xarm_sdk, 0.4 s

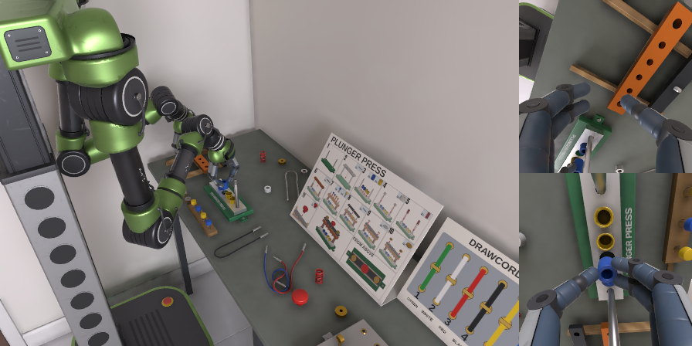R 408 4 857, 0 0 -100, -100 0 0, 14, tips 0 -16 145, 12 15 145, -12 15 146. L 365 210 886, 0 0 -100, 92 40 0, 35, tips 0 27 145, 12 -26 147, -12 -26 147. Base. Camera -43 -1072 1679, 39 72 -57, 87 -50 -4
right.set_servo_cartesian([407.7, 4.0, 856.5, -179.9, -0.1, -90.1])
right.set_gripper_position(93)
right.move_thumb(0.0, -15.8, 144.5)
right.move_index(11.5, 15.0, 145.5)
right.move_middle(-11.5, 15.1, 145.9)
left.set_servo_cartesian([364.9, 209.8, 886.1, 179.8, 0.0, 113.5])
left.set_gripper_position(239)
left.move_thumb(0.0, 26.7, 145.3)
left.move_index(11.5, -25.9, 146.7)
left.move_middle(-11.5, -25.7, 146.5)
base.move(0.0, 0.0, 0.0)

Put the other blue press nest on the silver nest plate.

right.set_servo_cartesian([407.3, 6.4, 841.9, -180.8, -5.2, -90.1])
right.set_gripper_position(0)
right.move_thumb(0.0, -6.2, 141.0)
right.move_index(11.5, 8.0, 142.7)
right.move_middle(-11.5, 7.1, 142.8)
left.set_servo_cartesian([365.2, 209.9, 885.9, 179.8, -0.1, 113.5])
left.set_gripper_position(241)
left.move_thumb(0.0, 26.7, 145.2)
left.move_index(11.5, -26.2, 146.8)
left.move_middle(-11.5, -25.9, 146.5)
base.move(0.2, 0.0, 0.0)
